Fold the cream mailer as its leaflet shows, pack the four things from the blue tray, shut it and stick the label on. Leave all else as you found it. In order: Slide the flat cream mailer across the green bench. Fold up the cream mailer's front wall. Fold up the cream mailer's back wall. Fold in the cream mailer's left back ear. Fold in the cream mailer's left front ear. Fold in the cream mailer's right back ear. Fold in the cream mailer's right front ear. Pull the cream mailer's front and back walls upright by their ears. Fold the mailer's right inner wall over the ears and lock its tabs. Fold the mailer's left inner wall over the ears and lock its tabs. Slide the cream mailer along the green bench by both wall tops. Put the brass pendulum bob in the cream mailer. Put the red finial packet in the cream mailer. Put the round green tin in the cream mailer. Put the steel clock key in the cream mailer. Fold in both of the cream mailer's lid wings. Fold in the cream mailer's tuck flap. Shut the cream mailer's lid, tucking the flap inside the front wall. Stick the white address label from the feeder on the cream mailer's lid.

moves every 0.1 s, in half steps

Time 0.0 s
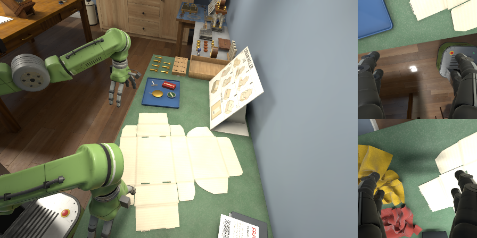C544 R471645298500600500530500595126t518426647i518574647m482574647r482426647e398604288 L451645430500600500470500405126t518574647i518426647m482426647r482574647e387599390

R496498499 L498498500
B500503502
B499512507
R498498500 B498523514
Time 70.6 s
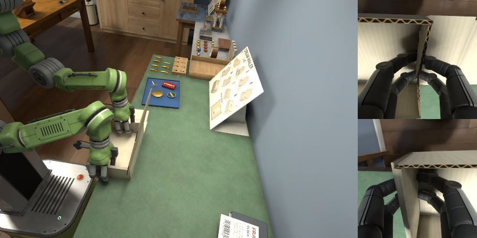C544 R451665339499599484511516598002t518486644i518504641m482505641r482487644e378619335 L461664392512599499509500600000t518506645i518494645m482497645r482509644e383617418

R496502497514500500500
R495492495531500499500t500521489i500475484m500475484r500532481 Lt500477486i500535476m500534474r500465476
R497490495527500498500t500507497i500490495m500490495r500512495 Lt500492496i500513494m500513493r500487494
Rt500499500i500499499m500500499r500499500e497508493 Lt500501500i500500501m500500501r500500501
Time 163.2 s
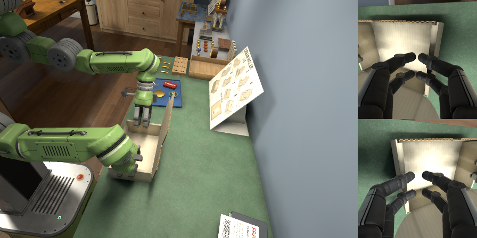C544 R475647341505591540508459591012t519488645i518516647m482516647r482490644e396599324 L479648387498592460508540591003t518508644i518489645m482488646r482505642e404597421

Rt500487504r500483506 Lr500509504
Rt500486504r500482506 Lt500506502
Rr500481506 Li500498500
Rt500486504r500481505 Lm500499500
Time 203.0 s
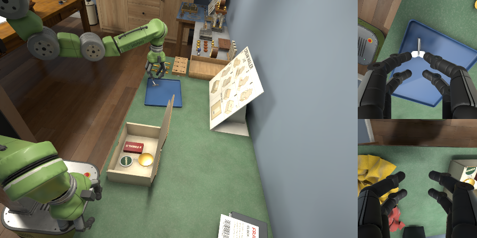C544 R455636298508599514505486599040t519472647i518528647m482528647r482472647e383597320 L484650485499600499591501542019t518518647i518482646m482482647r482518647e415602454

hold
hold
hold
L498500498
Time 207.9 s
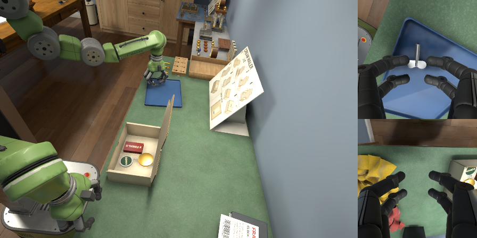C544 R455636298508599514505486599040t519472647i518528647m482528647r482472647e383597320 L485663486500600500589500546024t518521631i518481631m482480631r482520631e415608453

Lt500497500
Lt500500499i500502499m500502499r500498499
L498500500500498500500t500499500i500502500m500502500r500498500
L500504500500490500500i500501500m500501500r500499500
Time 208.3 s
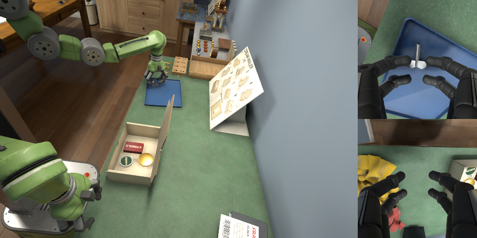C544 R455636298508599514505486599040t519472647i518528647m482528647r482472647e383597320 L485663486500600500589500546021t518520630i518483630m482482630r482517630e415608453

L502508502500484500500t500497499i500504498m500504498r500496498
L502510502500482500500t500499500i500501500m500501500r500499500
L500508500500484500500t500498499i500503499m500503499r500497499
L500510500500490500500t500499500i500499501m500499501r500501501
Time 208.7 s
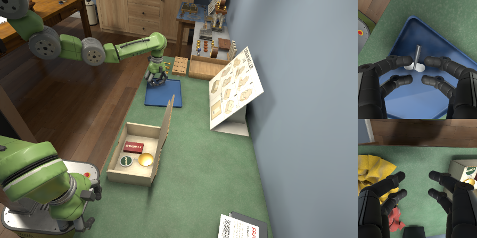C544 R455636298508599514505486599040t519472647i518528647m482528647r482472647e383597320 L485666486500600500582500557015t518517630i518485630m482485630r482515630e415608453

L498512500
L498512500t500499501
L498510500
L498506500
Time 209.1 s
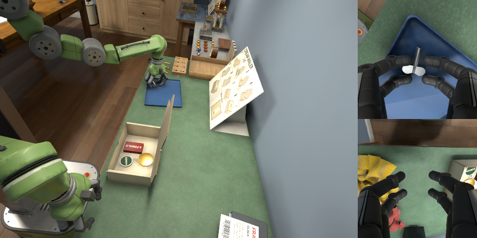C544 R455636298508599514505486599040t519472647i518528647m482528647r482472647e383597320 L485669486500600500581500558015t518516631i518484630m482484630r482516630e415609454

L496504499
hold
hold
L498502498t500497500i500502500m500502500r500498500
Lt500495500i500505500m500505500r500495500
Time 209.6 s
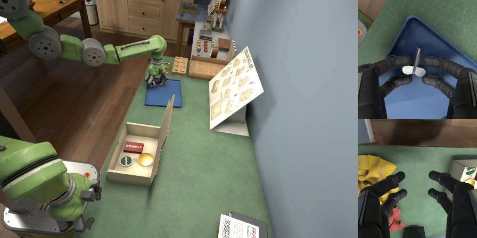C544 R455636298508599514505486599040t519472647i518528647m482528647r482472647e383597320 L485669486500600500582500558015t518516630i518484630m482484630r482516630e415609454

hold
Lt500497500i500505500m500504500r500496500
Lt500497500i500500501m500504500r500496500
Lt500502500i500499500m500504500r500495500
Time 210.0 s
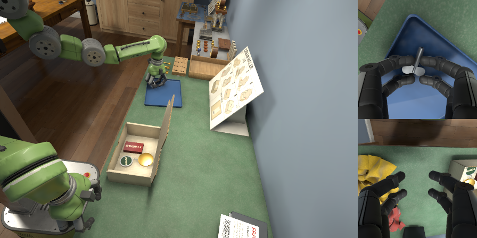C544 R455636298508599514505486599040t519472647i518528647m482528647r482472647e383597320 L485669486500600500582500558006t518511630i518489630m482490630r482511630e415609453

Lm500504500
Lm500504500r500495500
Lt500499500i500501500m500501500r500499500
Lt500497499i500504498m500502498r500497498
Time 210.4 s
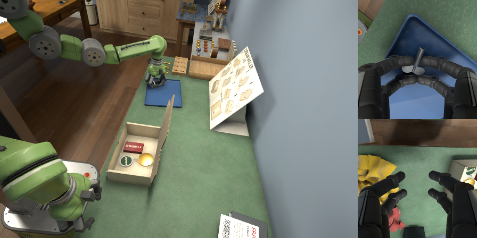C544 R455636298508599514505486599040t519472647i518528647m482528647r482472647e383597320 L485669486500600500582500558008t518512630i518488630m482493630r482507630e415609453

L498500500t500496499i500505498m500503498
L498492500t500496499i500505498m500504498r500496498
L498484500
L498480500i500504499m500504498r500496498
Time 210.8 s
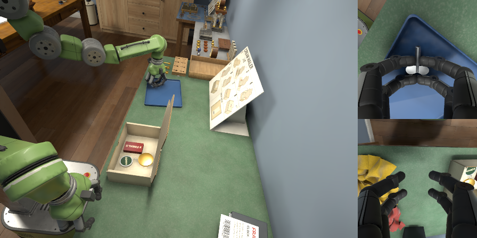C544 R455636298508599514505486599040t519472647i518528647m482528647r482472647e383597320 L485668486500600500582500558003t518510630i518490630m482494629r482506629e415608453

L496478499
L498476500i500503499m500503499r500497499
L498474500t500499499i500502499r500498499
L498482500m500502499
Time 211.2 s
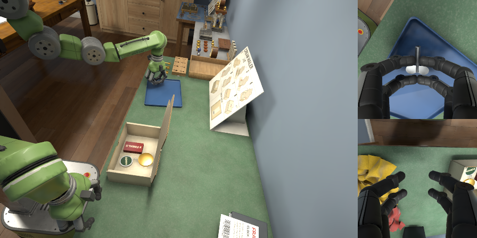C544 R455636298508599514505486599040t519472647i518528647m482528647r482472647e383597320 L485663486500600500582500558003t518510630i518490630m482494630r482506630e415607454

L498492498
Lt500498499i500503499m500503499r500497499
hold
L497492495
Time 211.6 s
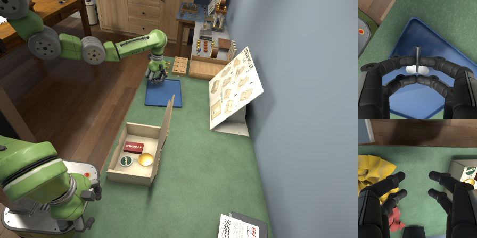C544 R455636298508599514505486599040t519472647i518528647m482528647r482472647e383597320 L485662486500600500582500558003t518510630i518490630m482494630r482506630e415606454

L496456477500504498500
L492424452498510500500
L485428418498518500500
L482448389496522499500
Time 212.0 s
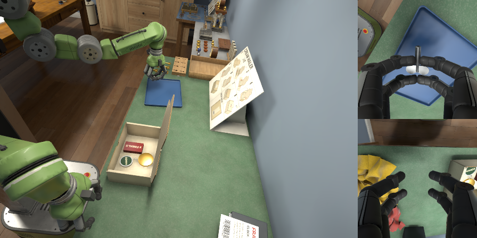C544 R455636298508599514505486599040t519472647i518528647m482528647r482472647e383597320 L484651476501600500586499552003t518510630i518490630m482494630r482506630e413604449

L482458377496524501500r500496498
L482462375496526501500t500497499i500504498m500504498
L482466375494528501500r500495498
Re502502500 L480472375494528501500i500505497m500505497e477476456
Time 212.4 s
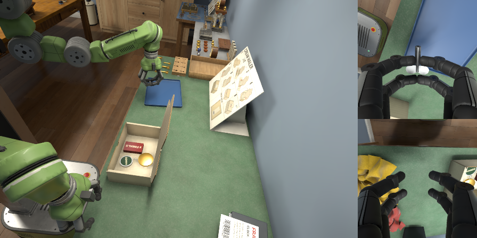C544 R455636298507599514505486599040t519472647i518528647m482528647r482472647e383597320 L480642450502600497594499535003t518509631i518490631m482494630r482506630e406602438

L481482373494530501500t500496498
L479492371494530501500r500495497
L479498371494532501500i500506497
L481500371494532501500
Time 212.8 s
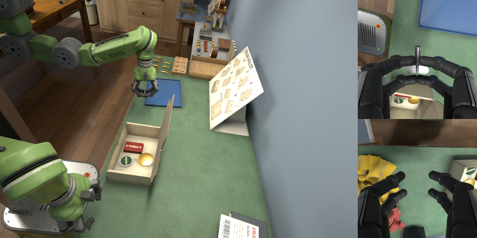C544 R455636298508599514505486599040t519472647i518528647m482528647r482472647e383597320 L476640422501600494599500513003t518509631i518490631m482494630r482506630e402600429

L483502371492530501500
L485502372494526499500
L491502373496518499500
L497502372496510499500
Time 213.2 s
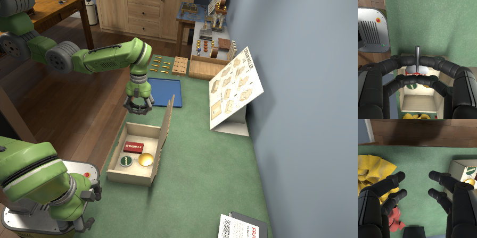C544 R455636298508599514505486599040t519472647i518528647m482528647r482472647e383597320 L474640394500600491600500494003t518509631i518490631m482494630r482506630e403599420

L502504370
L502504370
L504502371498500500500
L503504373
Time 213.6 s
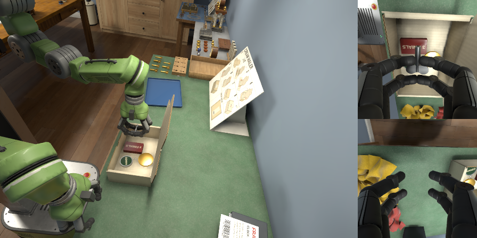C544 R455636298508599514505486599040t519472647i518528647m482528647r482472647e383597320 L475642366499600491600500492003t518509631i518490631m482494630r482506630e409596407

L502514379
L502528391
L502552427
L500572465
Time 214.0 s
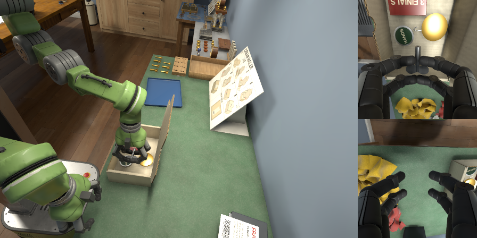C544 R455636298508599514505486599040t519472647i518528647m482528647r482472647e383597320 L475648344498600491600501492003t518509631i518490631m482494630r482506630e414594395

L498576489
L499566496
L500550498
L500536498
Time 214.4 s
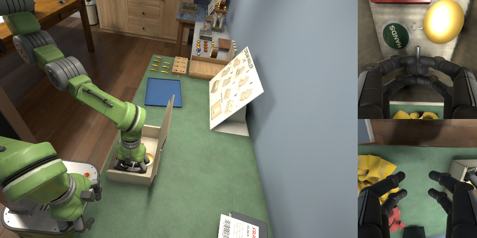C544 R455636298508599514505486599040t519472647i518528647m482528647r482472647e383597321 L475663341499600490600501492003t518509631i518490631m482494630r482506630e414599394

L498526498
L498520500t500497498i500505498m500505498r500496498
L498516502t500498498i500503498m500503499r500497499
L499510504
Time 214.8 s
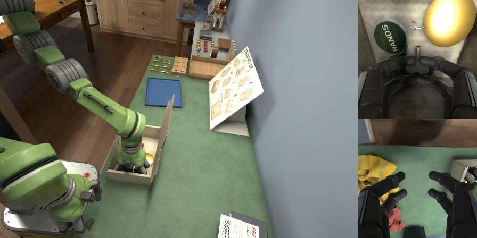C544 R455636298508599514505485599040t519472647i518528647m482528647r482472647e383597320 L475668340499599490600500492003t518509631i518490631m482494630r482506630e414601394

L497506504
Lt500498499
hold
Lt500497499i500504499m500504498r500496498
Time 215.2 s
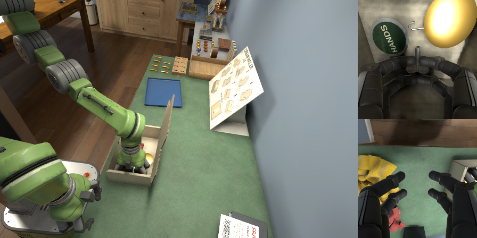C544 R455636298508599514505486599040t519472647i518528647m482528647r482472647e383597320 L475668340500599490600500492003t518509630i518490630m482493631r482506631e414601394

Lt500498499i500503499r500497498
Lt500499500i500501500m500501500r500499500
Lt500501500i500499500m500499500r500501500
Lt500502500m500498500r500501500
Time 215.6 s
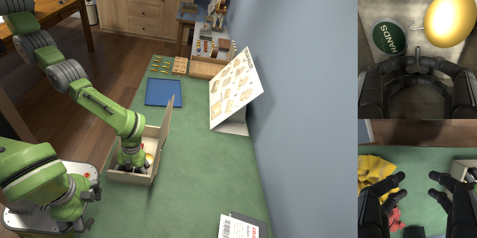C544 R455636298508599514505486599040t519472647i518528647m482528647r482472647e383597320 L475668340500599490600500492003t518510630i518490630m482493631r482507631e414601394

Lt500503500i500498500m500498500r500502500
Lt500503500i500497500m500497500r500503500
L498500502t500506501i500493501m500493500r500507500
Lt500508502i500491501m500492500r500509500
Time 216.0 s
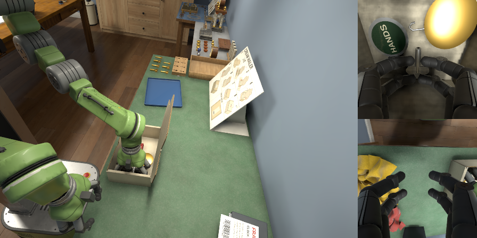C544 R455636298508599514505486599040t519472647i518528647m482528647r482472647e383597320 L475669341499599490600500493010t518513629i518487630m482489631r482510631e414601394

Lt500508502i500491501
Lt500506501i500493501
hold
L499494504
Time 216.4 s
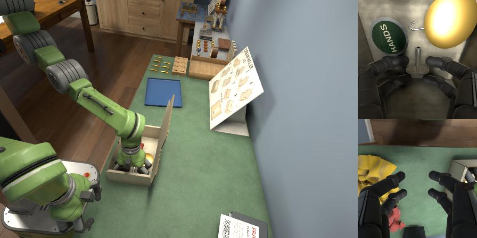C544 R455636298508599514505486599040t519472647i518528647m482528647r482472647e383597320 L475669341499599490600500493025t518520630i518479630m482483631r482517631e414601394

L499484506t500501501i500498501
L499460508t500497501i500504501
L498434512t500495499i500503499m500503498r500497498
L497406516500496500500t500497500i500502500m500500499r500500499
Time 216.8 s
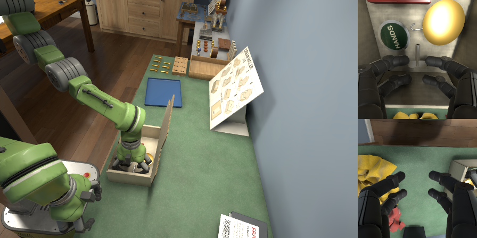C544 R455636298508599514505485599040t519472647i518528647m482528647r482472647e383597320 L475661342500599490600500493022t518519631i518480631m482484630r482517631e413599395

L499394520500488502500t500499499i500502499m500501499r500499499
L497412532499468504500t500498499i500505498m500503499r500497499
L493440543501448504500t500500499i500501500m500500501r500500501
L492468549501436506500t500500501i500501501m500498501r500502501
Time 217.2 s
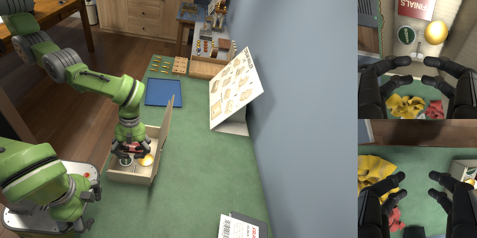C544 R455636298508599514505485599040t519472647i518528647m482528647r482472647e383597320 L475643348501599489599500515017t518516630i518483630m482486630r482515630e411593398

L493482552501432506500
L491490553501432506500
L491492551501432506500
L492494549501432506500
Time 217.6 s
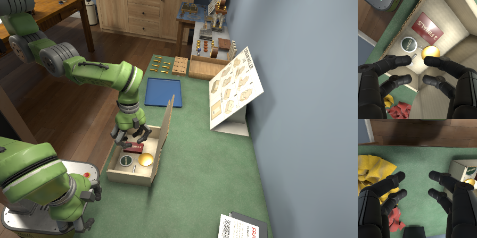C544 R455636298508599514505485599040t519472647i518528647m482528647r482472647e383597320 L473640359502599490579504562017t518517631i518483631m482483630r482517631e407592405

L494494550501432506500
L491494551501432506500
L491494551501432506500e486500522
L492494549501432506500e488510520
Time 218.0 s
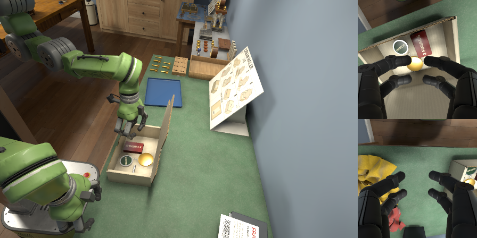C544 R455636298508599514505485599040t519472647i518528647m482528647r482472647e383597320 L472639370503600492537507592017t518517631i518483631m482483630r482517631e403591410

L492494545501436504500e491510519
L495496530502460502500e494504511
hold
hold
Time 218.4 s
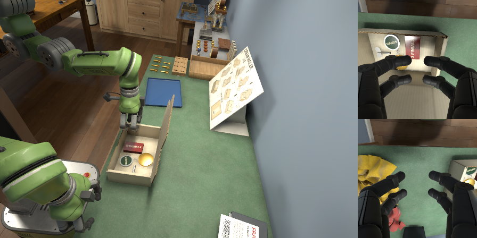C544 R455636298508599514505486599040t519472647i518528647m482528647r482472647e383597320 L471638376503600493507507600017t518517631i518483631m482483630r482517631e401592413

hold
Lt500502502i500498502m500498502r500502502
Lt500512510i500486511m500486511r500514511
Lt500532516i500465517m500465517r500534517
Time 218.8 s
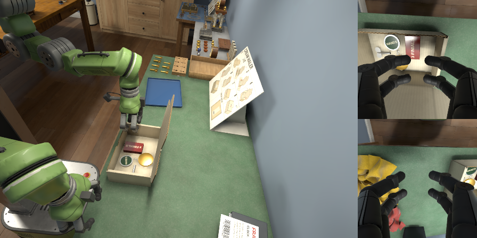C544 R455636298508599514505486599040t519472647i518528647m482528647r482472647e383597320 L472639376503600493508506599020t518519633i518482633m482482632r482519632e401592413

Lt500547513i500456514m500456514r500543514
Lt500541505i500463505m500463505r500537505
Lt500523499i500480499
Lt500509498i500488497m500489498r500511498
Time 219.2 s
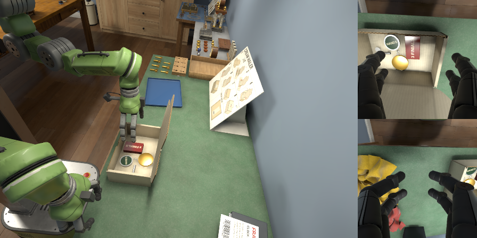C544 R455636298508599514505486599040t519472647i518528647m482528647r482472647e383597320 L471638376503600493508506599122t518571648i518433649m482433648r482567648e401592413

Lm500493498r500507498
hold
Li500500499m500499500r500501500
Re502498500 L496496526498500500500t500491500i500506500m500506500r500494500e496512512
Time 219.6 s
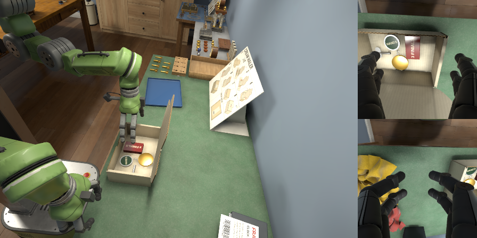C544 R455636298508599514505486599040t519472647i518528647m482528647r482472647e383597320 L471638376503600493508506599126t518574647i518427646m482426647r482574647e401592413

Re502496500 L492492561494500499500t500487500i500512500m500512500r500488500e485530530
L489490587492500497500t500489499i500512500m500511499r500489499e477530541
Re502498500 L488490593494500497500t500493500i500511500m500510500r500490500e477528541
L488492593494500499500t500495500i500512500m500511500r500489500e480520537
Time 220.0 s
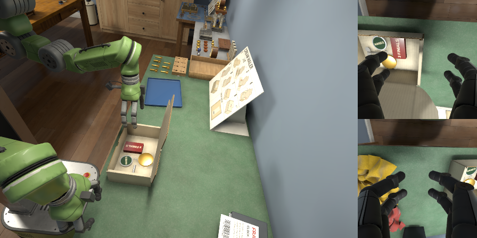C544 R455636298508599514505485599040t519472647i518528647m482528647r482472647e383596320 L470637391505599489508511599102t518560647i518441647m482440647r482560647e397598420

L489492591494500499500t500495500i500512500m500512500r500488500e480512533
L491496567t500495500i500512500m500511500r500489500e488510524
L495496530500500500500t500493500i500512500m500512500r500488500e498506510
Lt500492500i500512500m500512500r500488500
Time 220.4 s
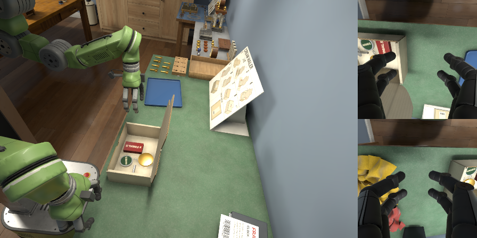C544 R455636298508599514505486599040t519472647i518528647m482528647r482472647e383597320 L468635405506599486508514599080t518553647i518456647m482454647r482546647e393601426

Lt500491500i500512500m500512500r500488500
L498500500t500491500i500512500m500512500r500488500
Lt500491500i500511500m500512500r500488500
Lt500490500i500505500m500505500r500495500
